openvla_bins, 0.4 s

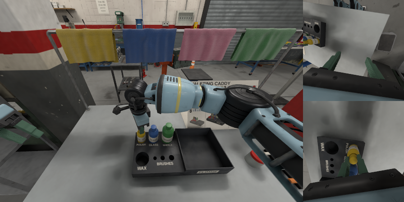R -51 132 480, 0 79 61, -39 -57 73, 22. L -426 125 351, 36 72 59, -93 31 18, 75. Base. Camera 1336, 0 -79 -61

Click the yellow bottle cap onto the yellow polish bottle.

128 120 122 128 128 128 1 128 128 128 128 128 128 174 128 128 128
